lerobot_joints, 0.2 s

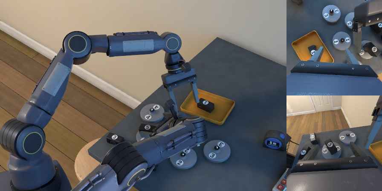R joints -29 79 -3 46 46 74 70, 482 256 942, -45 72 -52, 85 53 0, 104. L joints 37 55 43 55 -25 76 -85, 608 316 949, 8 -49 -87, -98 -18 1, 72. Torso joints 524. Camera 357 -824 2162, 7 71 -70, 97 -20 -11
{"right_j1.pos": -28.6, "right_j2.pos": 79.0, "right_j3.pos": -2.9, "right_j4.pos": 46.1, "right_j5.pos": 45.8, "right_j6.pos": 74.2, "right_j7.pos": 70.3, "right_grip.pos": 94, "left_j1.pos": 37.4, "left_j2.pos": 55.0, "left_j3.pos": 42.7, "left_j4.pos": 55.3, "left_j5.pos": -24.6, "left_j6.pos": 76.2, "left_j7.pos": -85.4, "left_grip.pos": 66, "t1.pos": 524.0}

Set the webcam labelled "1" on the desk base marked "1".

{"right_j1.pos": -26.6, "right_j2.pos": 81.1, "right_j3.pos": -3.8, "right_j4.pos": 37.8, "right_j5.pos": 46.3, "right_j6.pos": 74.8, "right_j7.pos": 76.3, "right_grip.pos": 94, "left_j1.pos": 34.9, "left_j2.pos": 57.8, "left_j3.pos": 40.5, "left_j4.pos": 48.7, "left_j5.pos": -24.4, "left_j6.pos": 73.5, "left_j7.pos": -79.6, "left_grip.pos": 66, "t1.pos": 523.9}
